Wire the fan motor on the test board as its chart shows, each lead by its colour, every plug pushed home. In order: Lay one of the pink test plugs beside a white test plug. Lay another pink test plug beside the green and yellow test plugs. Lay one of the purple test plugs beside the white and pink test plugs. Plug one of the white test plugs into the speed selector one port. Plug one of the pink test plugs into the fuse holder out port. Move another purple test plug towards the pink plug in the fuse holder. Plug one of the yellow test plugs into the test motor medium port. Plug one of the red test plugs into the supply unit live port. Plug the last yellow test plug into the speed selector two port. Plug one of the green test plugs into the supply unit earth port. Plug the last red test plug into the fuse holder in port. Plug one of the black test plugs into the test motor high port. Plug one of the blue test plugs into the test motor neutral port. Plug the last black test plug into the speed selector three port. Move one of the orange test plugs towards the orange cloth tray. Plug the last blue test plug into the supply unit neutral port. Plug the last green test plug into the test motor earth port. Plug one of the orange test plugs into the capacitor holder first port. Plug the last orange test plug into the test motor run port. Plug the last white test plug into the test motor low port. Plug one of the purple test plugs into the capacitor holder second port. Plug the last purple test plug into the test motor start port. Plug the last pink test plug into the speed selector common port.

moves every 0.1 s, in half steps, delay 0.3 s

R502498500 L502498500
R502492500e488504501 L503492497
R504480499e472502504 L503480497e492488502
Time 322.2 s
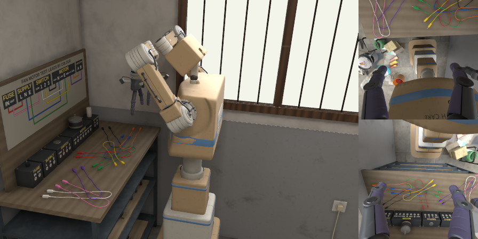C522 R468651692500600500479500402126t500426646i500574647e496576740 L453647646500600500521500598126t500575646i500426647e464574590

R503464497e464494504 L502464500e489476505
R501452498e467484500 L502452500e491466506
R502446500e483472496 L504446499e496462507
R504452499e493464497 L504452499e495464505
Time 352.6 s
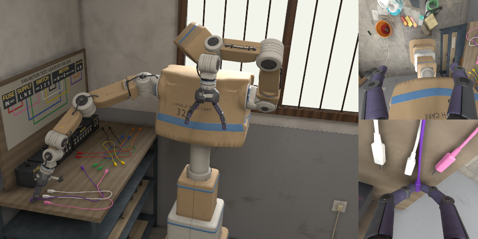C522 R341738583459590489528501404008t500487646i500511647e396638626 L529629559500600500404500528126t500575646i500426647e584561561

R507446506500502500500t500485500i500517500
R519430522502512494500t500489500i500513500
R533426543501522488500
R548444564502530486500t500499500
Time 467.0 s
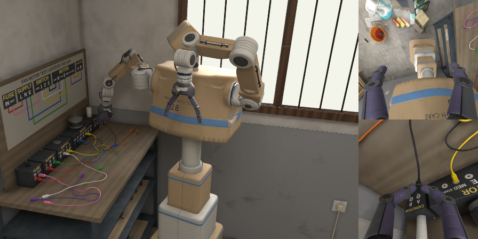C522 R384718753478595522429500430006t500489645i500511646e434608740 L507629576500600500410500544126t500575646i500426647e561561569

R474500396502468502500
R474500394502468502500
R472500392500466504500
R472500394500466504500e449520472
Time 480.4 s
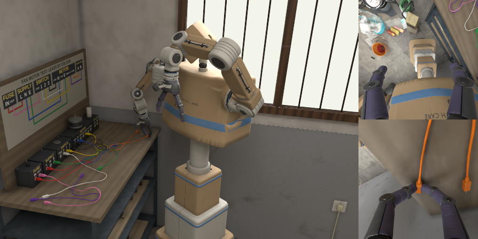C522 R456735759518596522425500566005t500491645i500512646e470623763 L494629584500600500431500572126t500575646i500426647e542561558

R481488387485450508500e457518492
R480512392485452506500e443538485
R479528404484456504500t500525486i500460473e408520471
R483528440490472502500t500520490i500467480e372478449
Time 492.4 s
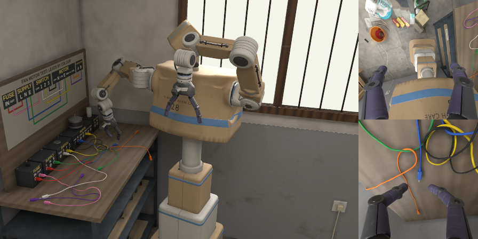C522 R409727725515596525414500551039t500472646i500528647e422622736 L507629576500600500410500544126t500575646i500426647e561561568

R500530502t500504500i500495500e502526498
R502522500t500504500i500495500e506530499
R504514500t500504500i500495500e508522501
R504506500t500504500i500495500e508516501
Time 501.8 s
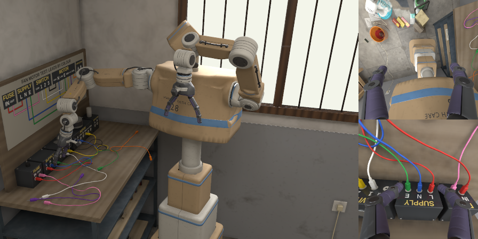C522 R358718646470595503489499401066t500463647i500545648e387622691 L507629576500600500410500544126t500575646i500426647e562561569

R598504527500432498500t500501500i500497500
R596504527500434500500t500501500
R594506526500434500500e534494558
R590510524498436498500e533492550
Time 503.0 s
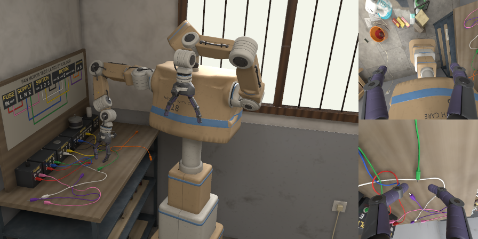C522 R402726657482596477580500441040t500471646i500528647e396620713 L507629576500600500410500544126t500575646i500426647e561561569

R502538500t500505500i500495500e478516463
R502538500t500505500i500495500e482518464
R504532502t500505500i500495500
R504522500t500505500i500495500
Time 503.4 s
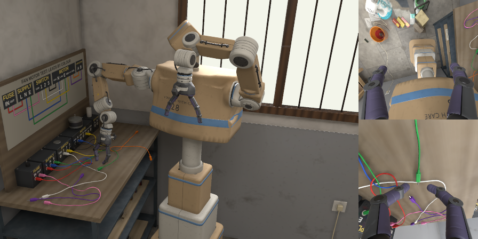C522 R401731657482596477580500440032t500476646i500524647e393622707 L507629576500600500410500544126t500575646i500426647e561561568

R504514500t500505500i500495500
R502506502500500498500t500505500i500495500
R502500502t500505500i500495500
Rt500505500i500495500
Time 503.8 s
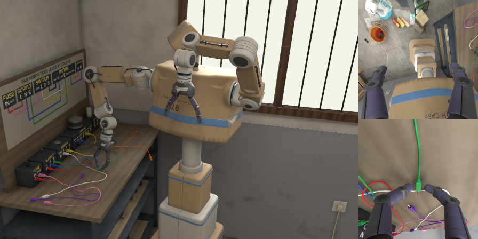C522 R402738657482596477580500440020t500482646i500519647e391625701 L507629576500600500410500544126t500575646i500426647e561561568

R504500500t500505500i500495500
Rt500506500i500495500
Rt500507497i500491496
Rt500520490i500472485
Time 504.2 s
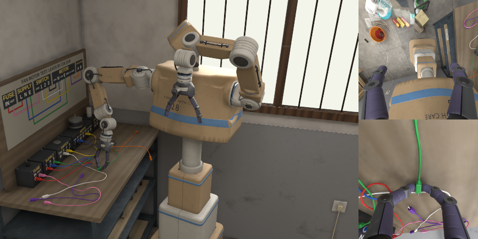C522 R401738657483596477580500440011t500486646i500514647e391625701 L507629576500600500410500544126t500575646i500426647e561561568

Rt500530481i500458470
Rt500532478i500455465
R504494500t500532479i500455465
R504472500
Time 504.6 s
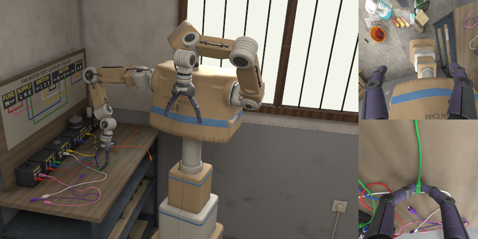C522 R401738657483596477580500440006t500489645i500511646e391625701 L507629576500600500410500544126t500575646i500426647e561561568

R502444504498504500500t500529482i500457468
R497420524500514502500t500524487i500463476e533448564 Le496500502
R489412547500528502500t500518491i500470483
R478440576500538502500t500519490i500469482
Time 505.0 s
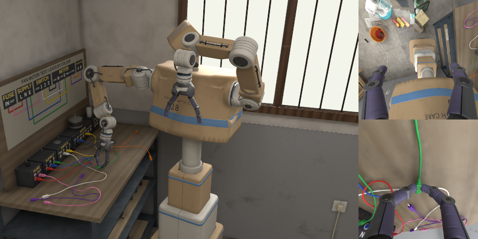C522 R401733657483596476580499439005t500490645i500511646e393622707 L507629576500600500410500544126t500575646i500426647e561561568

R471472597498546500500t500523487i500465478
R468490605498548500500t500526485i500461474
R466496609500548502500i500462475e552472542
R466498609500548502500t500520490i500469482
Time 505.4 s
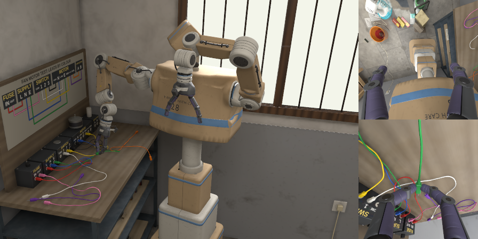C522 R397720673477595482560499420006t500489645i500511646e404608722 L507629576500600500410500544126t500575646i500426647e561561568

R468498607500548502500t500515493i500476488
R468498609502548502500
R466498607502548502500
R466496607500548502500
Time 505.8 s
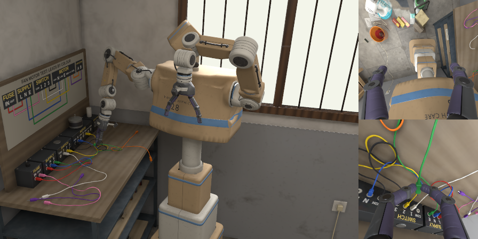C522 R388720697471595491528499404006t500489645i500511646e415602729 L507629576500600500410500544126t500575646i500426647e561561568

R466498605500546502500
R463512603502536502500e511524513
R458528590502526500500e503544512
R463540558500514500500t500517492i500473486e484552500
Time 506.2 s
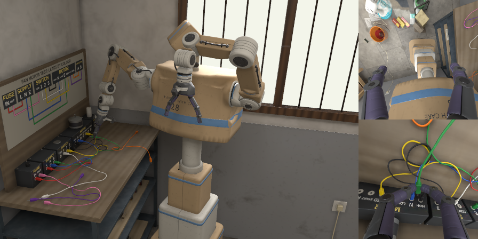C522 R380720721469595502491499400006t500489646i500511646e419600732 L507629576500600500410500544126t500575646i500426647e561561568

R471546525t500520490i500469482
R485528506t500524487i500465478
Rt500527484i500461473
Rt500526485i500462474
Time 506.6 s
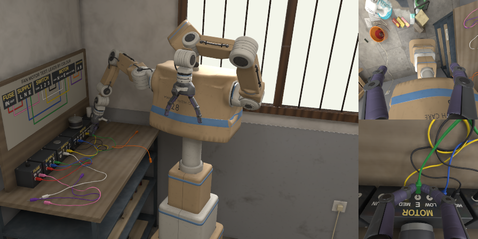C522 R372729734469595506479499402006t500489646i500511646e417610732 L507629576500600500410500544126t500575646i500426647e561561568

Rt500520490i500469482
Rt500515493i500476488
hold
hold
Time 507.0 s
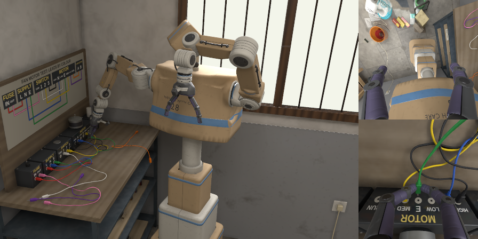C522 R371730734469595506479499402006t500489645i500511646e416612732 L507629576500600500410500544126t500575646i500426647e561561568

R498494500
R494490497500498498500
R492492499
R488494503
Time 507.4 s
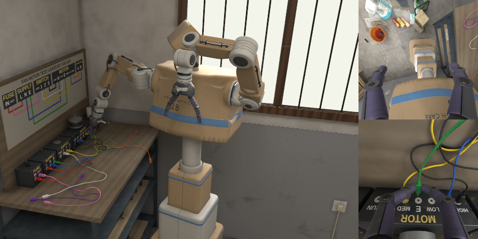C522 R371730734469595506479500402006t500489646i500511646e416612732 L507629576500600500410500544126t500575646i500426647e561561568

R481496506
R477496506
R481496504
R488496503t500517492i500473486
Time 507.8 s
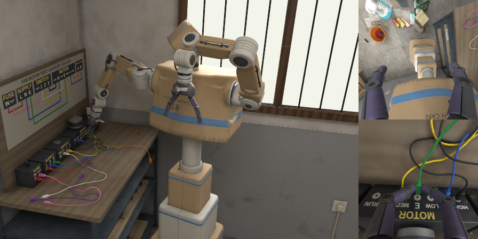C522 R367729735470595506480500402006t500489646i500511646e414612731 L507629576500600500410500544126t500575646i500426647e561561568

R488498503t500520490i500469482
R490500503500500500500t500524487i500465478
R486498502t500526484i500461473
R484498502t500529482i500458469
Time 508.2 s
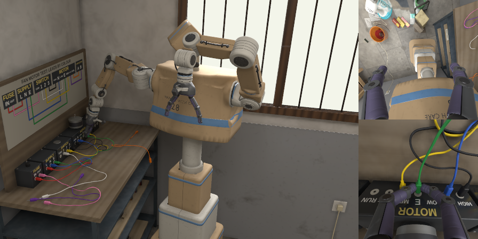C522 R365729735471595506480500402006t500489646i500511646e413613730 L507629576500600500410500544126t500575646i500426647e561561568

R480498502t500531479i500455464
R473498503t500531480
R473498503t500531479i500455465
Ri500455466
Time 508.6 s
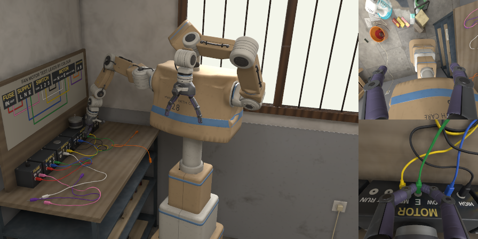C522 R364730735472596506480500402005t500490645i500511646e412613729 L508629576500600500410500544126t500575646i500426647e561561568

hold
hold
R496498500
R508496499
R508496499
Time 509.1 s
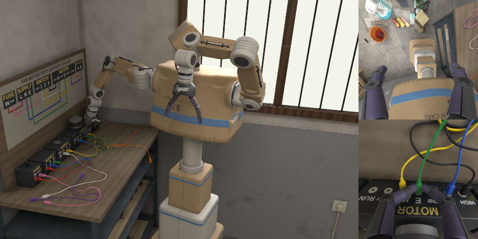C522 R363730736472596506480500402005t500490645i500511646e411614728 L508629576500600500410500544126t500575646i500426647e561561568

hold
Rt500528482i500458470
Rt500528483i500459471
R506496499t500521489i500468481
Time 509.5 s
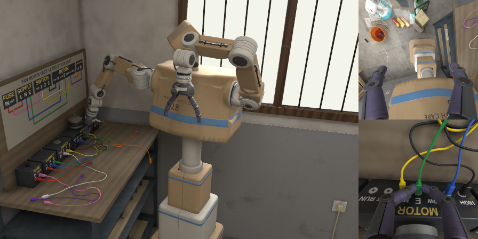C522 R364730736471595506480500402005t500490645i500511646e412613729 L507629576500600500410500544126t500575646i500426647e561561568

Rt500508497i500488495
Rt500499500i500501500
Rt500497500i500503500
Rt500496499i500504500
Rt500484500i500516500
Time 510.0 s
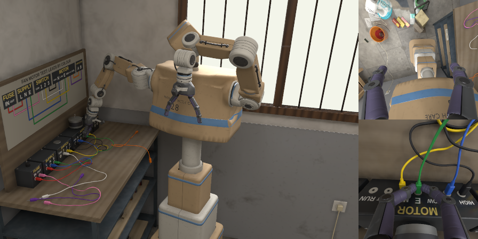C522 R364729736470595506480500402008t500488646i500513646e412612729 L507629576500600500410500544126t500575646i500426647e561561568

Ri500514500
Ri500510500
Rt500490501
Rt500490502
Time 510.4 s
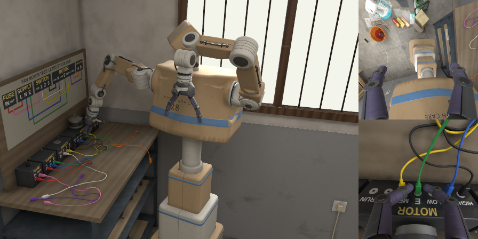C522 R364729735470595506480500402029t500479645i500524647e412613729 L507629576500600500410500544126t500575646i500426647e561561568

Rt500489502
Rt500488502
R505492509
R515476508t500487503
R528460505502502500500t500487503
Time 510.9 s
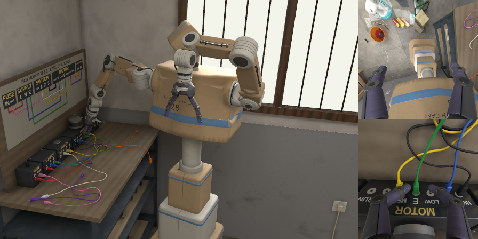C522 R364729734470595505480499402035t500476644i500528646e412613729 L507629576500600500410500544126t500575646i500426647e561561568

R542450499502510500500
R549446489500520500500t500499500
R550460487500542500500t500507499
R544482487498560500500t500508499
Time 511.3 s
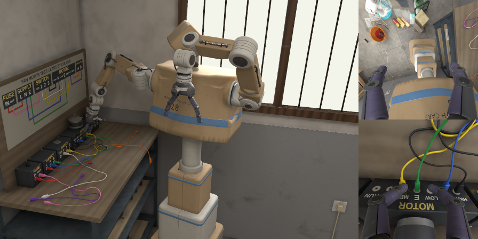C522 R368724735470595507479500402047t500464647i500528646e417605732 L507629576500600500410500544126t500575646i500426647e561561568

R535494490498556500500
R529496493500542500500
R518498498500522500500
hold
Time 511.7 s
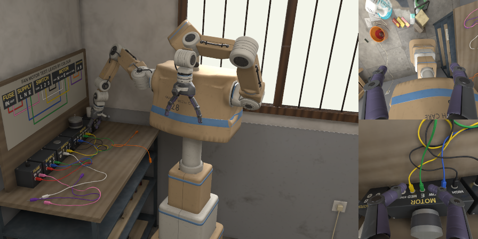C522 R378717732474595516447500415042t500470646i500528646e420601733 L507629576500600500410500544126t500575646i500426647e561561568

hold
R502496500500500500500
hold
hold
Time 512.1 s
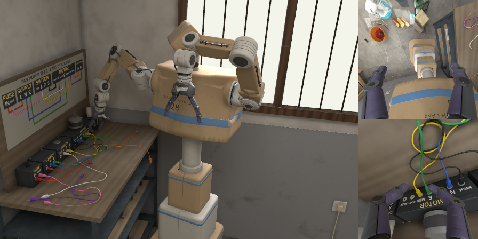C522 R381717732477595519436500423041t500471646i500528646e420601733 L507629576500600500410500544126t500575646i500426647e561561568

B499500499
B494501489
B485503471
B478505456
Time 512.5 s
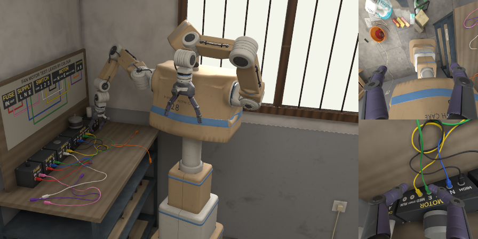C522 R380717732477595519436500423041t500471646i500528646e420601733 L507629576500600500410500544126t500575646i500426647e561561568

B475506451
B477505456
B484503469
hold
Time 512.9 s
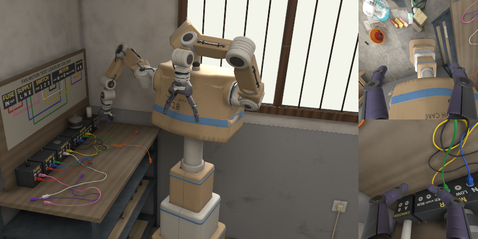C522 R394717751479595522429500430041t500471646i500528646e437601751 L505629584500600500415500553126t500575646i500426647e558561571

hold
hold
hold
hold
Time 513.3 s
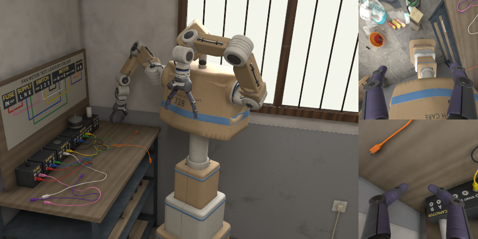C522 R406717765480595523424499435041t500471646i500528646e445601758 L505629590500600500419500559126t500575646i500426647e556561572

R525498509500512502500
R545502513502526502500
R559504516504546504500
R567504520506564504500
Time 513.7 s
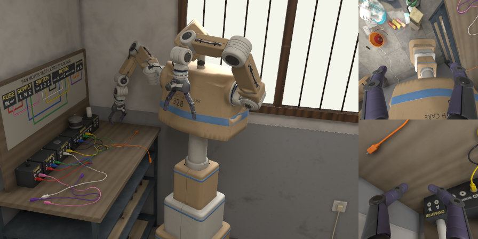C522 R406717764481595523423500436041t500471646i500528646e445601759 L504629589500600500419500559126t500575646i500426647e556561572

R571504520508572504500
R571506522510572501500
R570510524510572499500
R565516522508570500500e488530501
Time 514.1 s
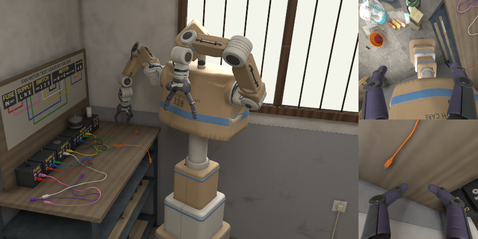C522 R419719769490594533404500471041t500471646i500528646e447602759 L504629589500600500419500559126t500575646i500426647e556561572

R547524515506554500500e488536501
R527530508504534498500
R514520503502518498500
hold
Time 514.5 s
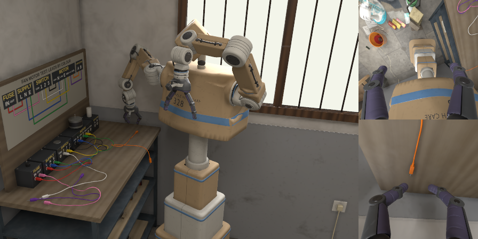C522 R434722774508591540402499522041t500471646i500528646e445608760 L504629589500600500419500559126t500575646i500426647e556561572

R502498500
hold
R502500500t500506500i500495500
R502514500500498500500
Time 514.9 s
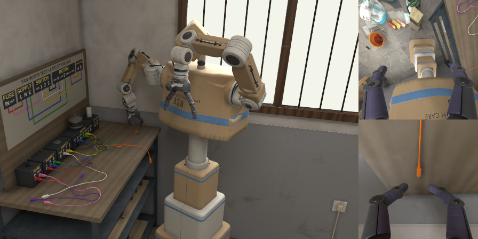C522 R436726774514591540406500533041t500471646i500528646e443611759 L504629589500600500419500559126t500575646i500426647e556561572

R500530498t500506500i500495500
R496536498502498502500t500506500i500495500e498542502
R496536500502498502500t500506500i500495500e553570521
R504532500t500506500i500495500e573580522
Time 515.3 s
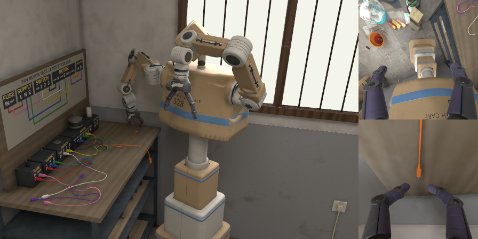C522 R436729774514591540405500532031t500476646i500524646e441614759 L504629589500600500419500559126t500575646i500426647e556561572

R510526497498500498500t500506500i500495500e549560509
R506516498t500506500i500495500e522536501
R502506500t500506500i500495500e512520499
R500502500t500505500i500495500
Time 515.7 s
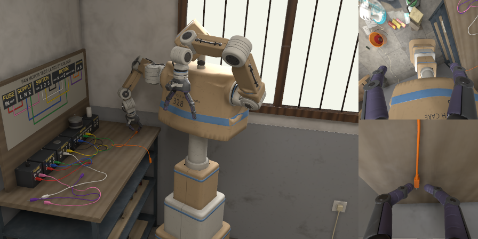C522 R436737774513591540405500532019t500483646i500519646e452628762 L504629589500600500419500559126t500575646i500426647e556561572

Rt500506500i500495500
Rt500513494i500482492
Rt500525485i500465478
Rt500533476i500454464
